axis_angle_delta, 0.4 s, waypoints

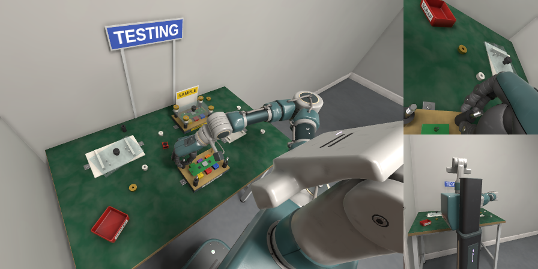R 412 -117 842, 3 1 -100, 61 79 3, 9, tips 15 34 124, 24 58 125, 6 58 125, -10 43 56, -22 42 51. Base. Camera 146 170 1460, 39 -54 -75, -73 -68 12

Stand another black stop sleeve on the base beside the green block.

position: 0.0 0.0 -0.6; rotation: -0.04 0.11 0.99 0.2; gripper: 0.0; thumb: 0.1 1.4 -0.4; index: -0.2 -0.8 -0.3; middle: 0.0 -0.8 -0.4; ring: 0.0 0.0 0.0; little: 0.0 0.0 0.0
base: 0.0 0.0 0.0
